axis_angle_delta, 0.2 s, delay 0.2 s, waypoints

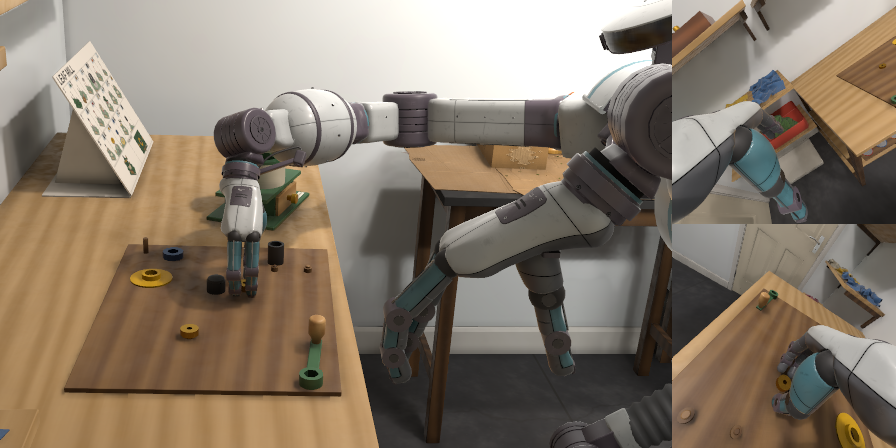R 789 -86 28, 0 -1 -100, 8 100 -1, 38, tips 21 29 153, 34 87 155, 9 88 154. L 546 602 289, 0 0 -100, -100 0 0, 119, tips 21 13 152, 30 -130 154, 6 -130 154. Base. Camera 714 1248 665, -5 -93 -37, -100 4 5

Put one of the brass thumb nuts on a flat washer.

right position: 0.0 0.0 -0.1; rotation: 0.79 -0.55 -0.28 0.7; gripper: 2.8; thumb: 0.0 0.5 0.0; index: 0.0 -0.5 0.0; middle: 0.0 -0.5 0.0
left position: 0.0 0.0 0.0
base: 0.0 0.0 0.0
